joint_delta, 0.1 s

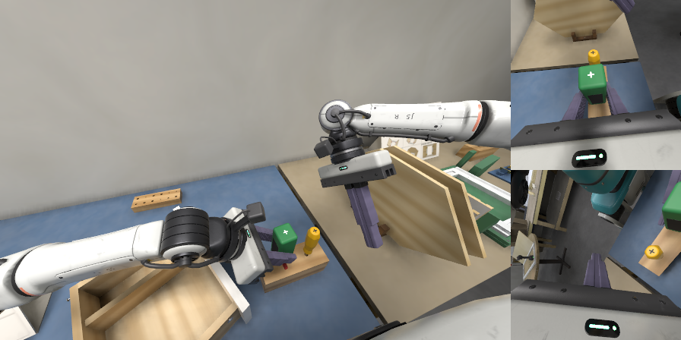R joints 109 59 -112 109 -48 115 125, 244 -301 246, -73 -3 -68, 65 29 -71, 0. L joints 67 20 -84 120 -119 55 -166, 319 -154 157, 5 -71 -71, -100 -7 0, 42. Torso joints 388. Base. Camera 152 -26 567, 73 -23 -64, -30 -95 0

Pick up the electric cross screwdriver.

R500500500500500500500501 L540494531514545528515490 B500500500
